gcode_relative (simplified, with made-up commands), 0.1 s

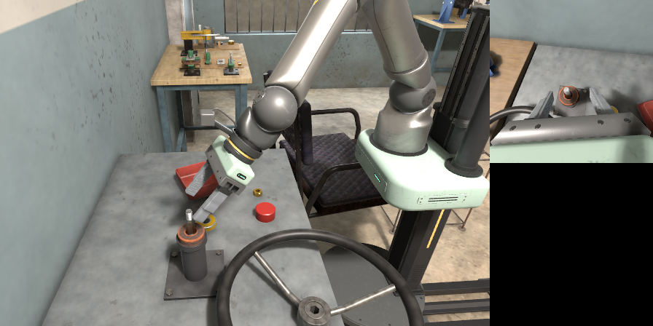R 617 353 188, 64 15 -75, 23 -97 1, 70. Base. Camera 566 852 589, -6 -84 -54, -100 8 0

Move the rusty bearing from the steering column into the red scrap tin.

G91 G1 X2.8 Y3.4 Z-12.8
